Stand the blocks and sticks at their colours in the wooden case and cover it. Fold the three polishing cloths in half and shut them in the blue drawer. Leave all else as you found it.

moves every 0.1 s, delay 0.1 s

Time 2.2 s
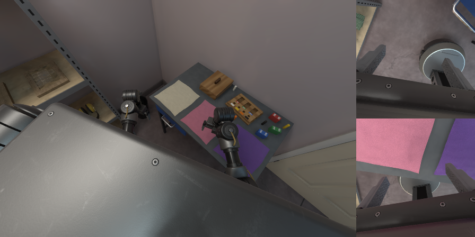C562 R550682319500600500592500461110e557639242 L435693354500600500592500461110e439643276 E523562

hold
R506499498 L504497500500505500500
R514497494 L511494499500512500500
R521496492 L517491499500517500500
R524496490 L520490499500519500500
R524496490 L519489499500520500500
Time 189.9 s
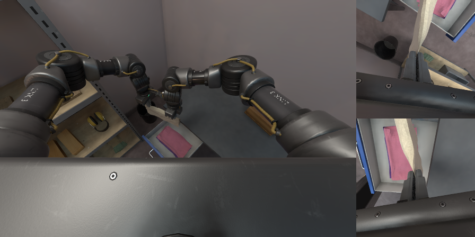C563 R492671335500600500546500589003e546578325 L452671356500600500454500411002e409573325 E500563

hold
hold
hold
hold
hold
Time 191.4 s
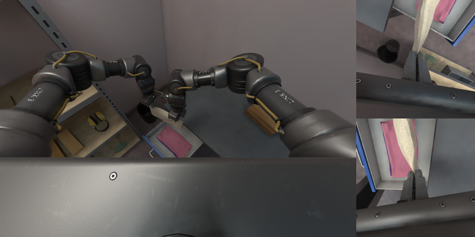C563 R498672331500600500552500586003e553577326 L461672354500600500448500415002e415574326 E500563

R530502478500509500500 L537502491500509500500
R530503478500510500500e533514495 L538502490500509500500
R530503478500510500500 L538502489500509500500
R529505479499509500500 L537503490500508500500
R525513483499507500500 L532511492501507500500
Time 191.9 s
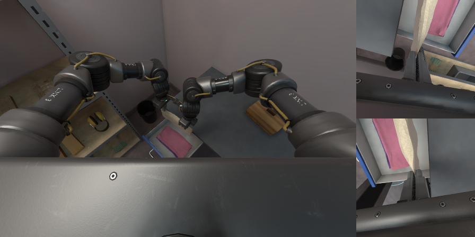C563 R513673320500600500565500576003e569582325 L479673349500600500435500424002e430576327 E500563

R518523487500505499500 L525521493501506500500
R509529492500503499500 L514529496500504500500
R503530497 L505530499
R499527500 L500529500
R499524500 L499525500
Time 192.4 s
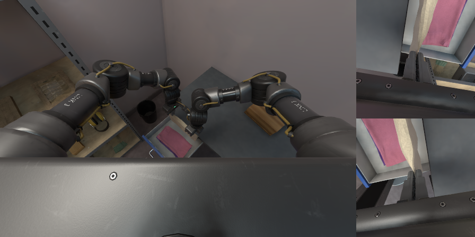C563 R521684315500600500571500570003e575590321 L489683347500600500429499430002e442583325 E500563

R500519500 L500520499
R501516500 L501516500
R502515501e500505497 L502515502
R503515504 L503516504
R505517506 L504517504
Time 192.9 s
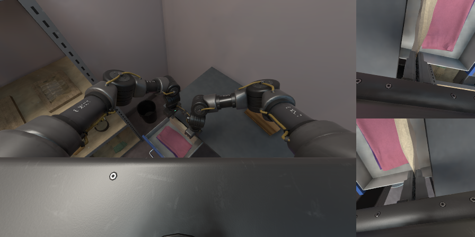C563 R521694315500600500571500570003e575596318 L489694347500600500429500429002e446590321 E500563

R505519504 L504519505
R500518499 L501519499
R494516494 L495517494
R489514489 L489514489
R486513487 L486513488
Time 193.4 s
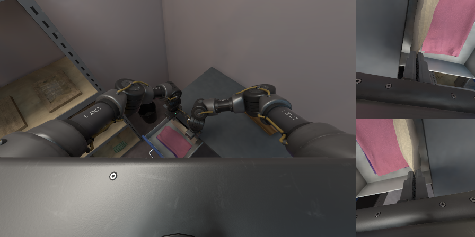C563 R521703316500600500571500570003e573600315 L490703347500600500429500430002e452595317 E500563

R486513487 L486513487
R487514487 L487514487
R489515488 L488514488
R489515488 L489515488
R488515488 L489516488
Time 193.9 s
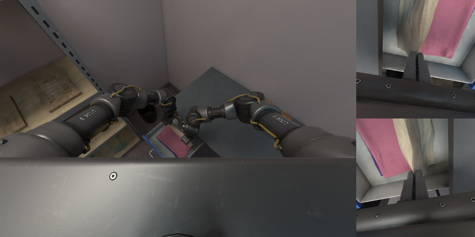C563 R515710309501600500571500571003e567607312 L484709341500600500429500429002e445600316 E500563

R488516488 L488517488
R488516489e486510492 L488517489
R489516489e486509492 L489516489
R489516489e486509491 L489516489
R489516488e487510490 L489516488
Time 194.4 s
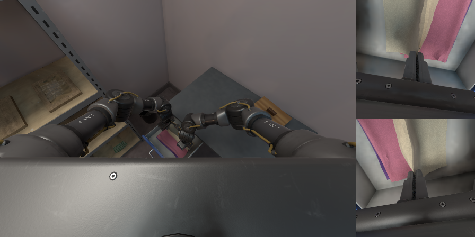C563 R509718304501600500571500570003e560612307 L478718336500600500429500429002e440605313 E500563

R489516488 L489516488e494507495
R489515488 L489515489
R489513489 L489513489
R490511490 L489511489
R491509490 L491509491
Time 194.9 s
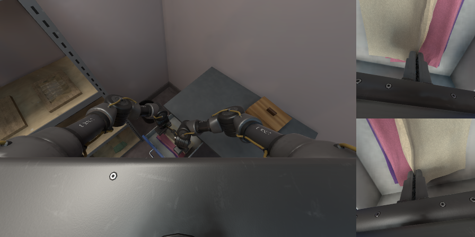C563 R504725298501600500571500570003e553617302 L473725330500600500429500429002e437609310 E500563

R492507492 L492507492
R493506493 L493506493
R494504495 L495504494
R497503497 L497502497
L499501499
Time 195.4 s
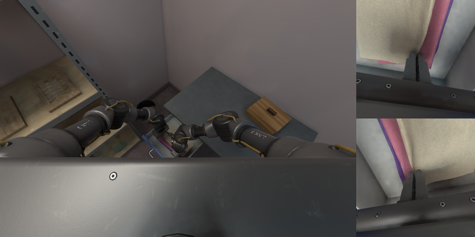C563 R500729294500600500571500570003e548620298 L469729326500600500429500429003e434611309 E500563

hold
hold
hold
R500499500500500500513 L500500500500500500513
hold
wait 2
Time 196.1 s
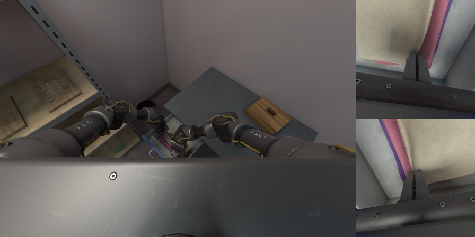C563 R500729294500600500571500570006e548620298 L468729326500600500429500429003e433611308 E500563

hold
hold
hold
hold
R500500499500500500503 L499499499
R498500497 L498499497
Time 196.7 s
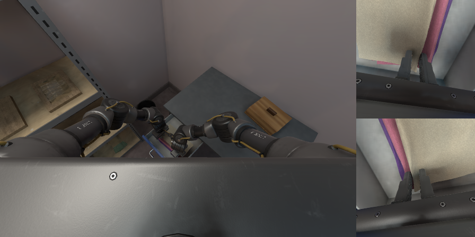C563 R500729294500600500571500570016e548620298 L468729326500600500429500429016e433611308 E500563

R496500495 L496499496500500500503
R494499494 L494499494
R493499493 L493499494
R492498493 L493498493
R492497492 L493497492
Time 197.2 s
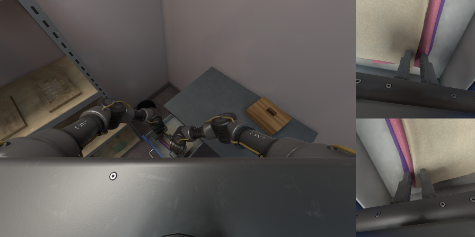C563 R498729292500600500571500570019e547621297 L466729324500600500429500429019e430611309 E500563

R492496492 L491496491
R493493493500500500505 L493493492500500500505
R496488496 L495489496
R498484499500500500509 L499485499500500500504
R501483500e505492510 L500483500
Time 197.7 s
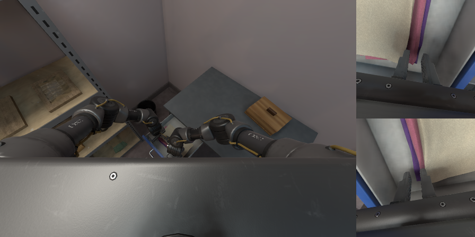C563 R494726289500600500571500571022e545621297 L463726320500600500429500429024e423609310 E500563

R503483502500500500504e506491511 L502482502500500500504
R504483503 L504482503
R505483505500500500503 L505483505500500500503
R506484506 L506485506
R507486507500500500504 L507486507499500500504
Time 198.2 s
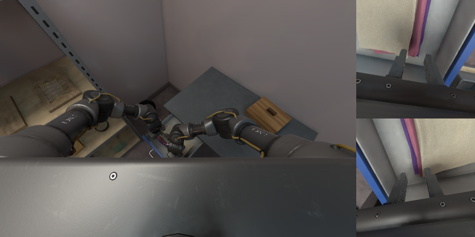C563 R495717290500600500571500571035e549617301 L464717321500600500429500430035e420604313 E500563

R507487507 L508487507
R506488506500500500503 L507487507500500500503
R506488507 L506488505
R505489506 L506489506
R505489505 L506489505
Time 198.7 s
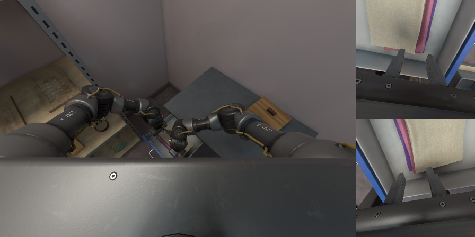C563 R499711293500600500571500570042e553614305 L467711325500600500429500430042e421600316 E500563

R506490505500500500505 L505490505500500500505
R506490505 L505490505
R505492505 L504491505e504492506
R504492504e503493506 L505492505
R504493504500500500504 L504493504500500500504
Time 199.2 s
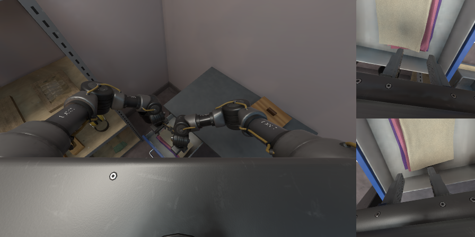C563 R501706296500600500571500571047e556611308 L470706327500600500429500429047e423597318 E500563

R504492503 L504493503
R503494502 L503493503
R503494503 L503493503
R502496502 L502495502
R501497501
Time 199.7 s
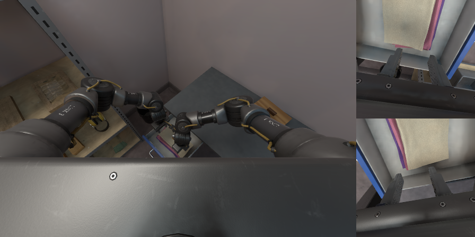C563 R503702297500600500571500571051e558609310 L472702329500600500429500429051e424595319 E500563

hold
L500500500
hold
R501500500500501500504 L500500499
R507499499 L497501492502500498500
R514497497501501501504 L494502484504500496500
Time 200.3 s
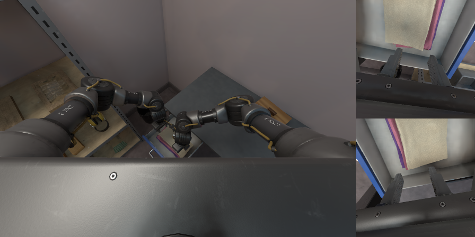C563 R503702298500600500571500570054e559608310 L472702329500600500429500429051e424594320 E500563

R522495494501502501500 L489504474506500493500
R527493492502503502506 L487504467508500491500
R533492491502503502500 L484505461510500490500
R537491490503503502505e541495499 L484505457511500489500
R540491490503504502500e543494497 L484506455511500488500e449515467
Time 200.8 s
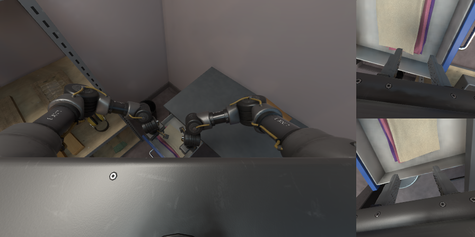C563 R515699295497600503574500568064e572608310 L467703316512599512430516431051e407599313 E500563

R541490490503504502506e546493494 L484507455511500488494e447520456
R541490490503504503500e548493490 L483509456512500487500e446528438
R540490490503504503505 L482511456513500487488e450533425
R537491490502503502500 L482511459514500487500e462530423
R536492490502503502504 L483512462514500487495e474526428
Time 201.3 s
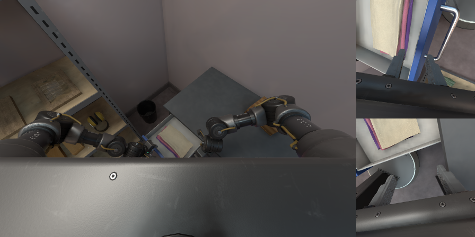C563 R534694290493599508578500563080e594604306 L459707294531591529436542436039e381610289 E500563

R532493491502503502500 L486514470513500489500
R529494493502503502500 L491517476512500490500
R525495495502502501500 L498521486510500491500
R521496496502502501504 L503523494508500493500
R517496496 L505520501505500495500
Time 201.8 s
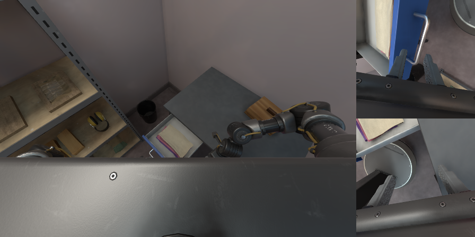C563 R550690286491599512581500559084e615600297 L453715280546576546446565446034e376621263 E500563

R513496497501501501500 L505516502503500496500
R508498498 L503509502
hold
R500500500
hold
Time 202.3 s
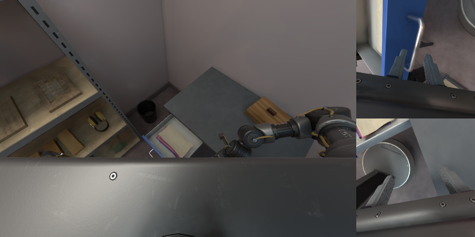C563 R555689285490599514582500558088e623598291 L455722280550571550450571450034e381626260 E500563

hold
L503505504
L507510508
L510514510
L509514510
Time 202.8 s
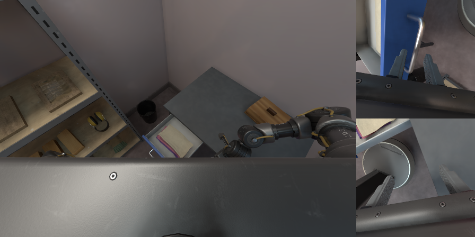C563 R555689285490599514582500558088e623598292 L456724282550571550450571450034e383627260 E500563

L507513509
L506510507
L504505504
L502502501
hold
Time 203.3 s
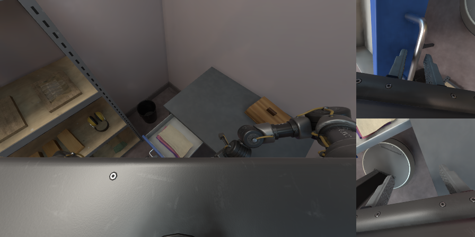C563 R555689285490599514582500558088e623598291 L459729286550571550450571450034e389630261 E500563

L500500500501500500466
hold
hold
hold
hold
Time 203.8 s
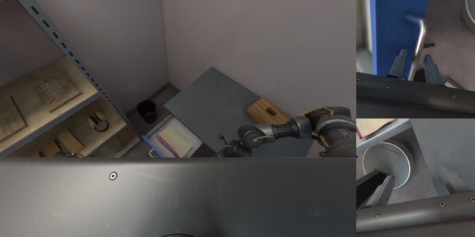C563 R555689285490599514582500558088e623598291 L460729286550570550450571450034e389630261 E500563

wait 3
L499501499500500501500
hold
hold
L501501502
L504501504
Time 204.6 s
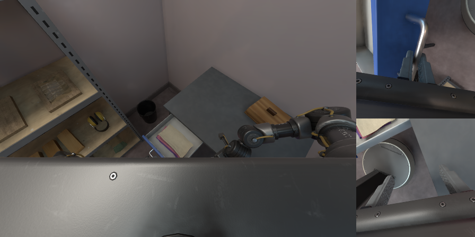C563 R555689285490599514582500558088e623598291 L460729286550570550450571450012e389630261 E500563

L508501508
L512501512
L516501516e512503512
L518501518
L520501520
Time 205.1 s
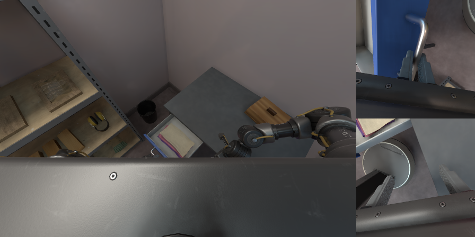C563 R556689285490599514582500558088e623598292 L463729290550571550450571450012e391630263 E500563

L522501522
L523501523
L524501524
L525501524
L525501525
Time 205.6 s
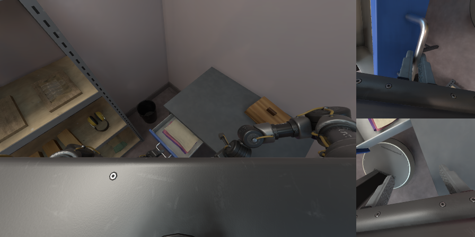C563 R556689285490599514582500558088e623598292 L472729299550571550450570450012e397631269 E500563

L525501524
L525501524
L525501524
L524501524
L524501524
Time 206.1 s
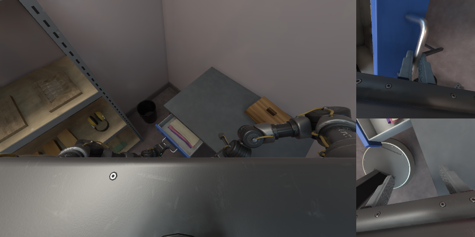C563 R556689285490599514582500558088e623598292 L482729309550571550450571450012e405632274 E500563

L524501524e524500513
L525501524
L524501524
L524501523
L523501522
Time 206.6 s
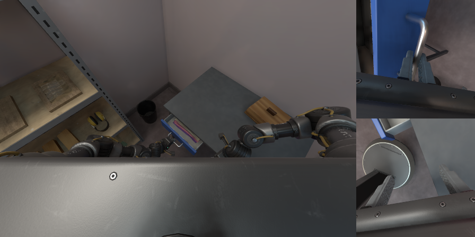C563 R556689285490599514582500558088e623598292 L492729319550571550450571450012e415632279 E500563

L522501521
L520501520
L519501518
L518501517
L517501516
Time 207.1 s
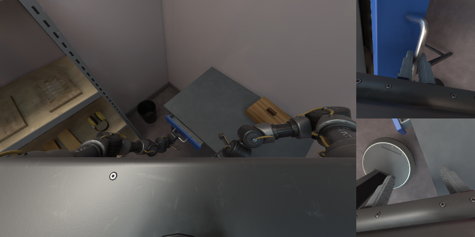C563 R556689285490599514582500558088e623598292 L500729327550571550450571450012e424632282 E500563

L516501515
L514501513
L513501512
L511501510
L510501509
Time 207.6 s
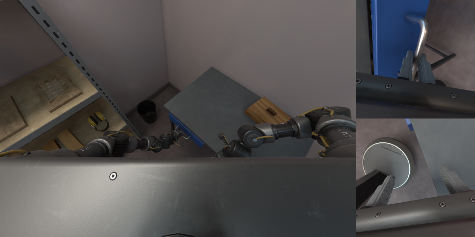C563 R556689285490599514582500558088e623598292 L506729332550571550450571450012e431632284 E500563

L509501508
L509501508
hold
hold
hold
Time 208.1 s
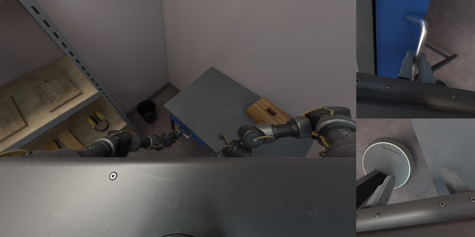C563 R556689285490599514582500558088e623598292 L508729334550571550450571450012e435632284 E500563

L505501504
L506501505
L506501505
hold
hold
L503501502500500500521
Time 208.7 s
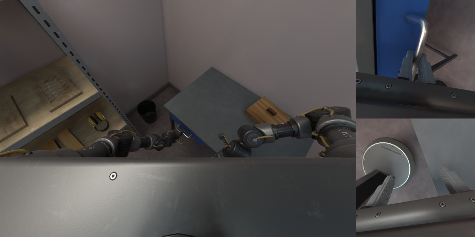C563 R556689285490599514582500558088e623598292 L508729335550571550450570450012e436632284 E500563

L500501499
hold
hold
L500499499
hold
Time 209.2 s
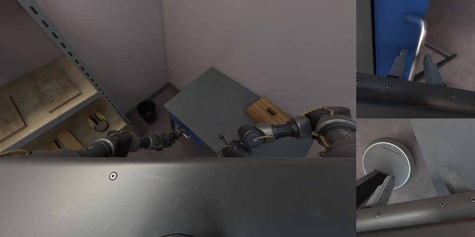C563 R555689284490599514582500558088e622598291 L508729334549571550450570450033e435632283 E500563

hold
hold
hold
R499499496500500500503 L496494496
R497498491500500500506 L491487491
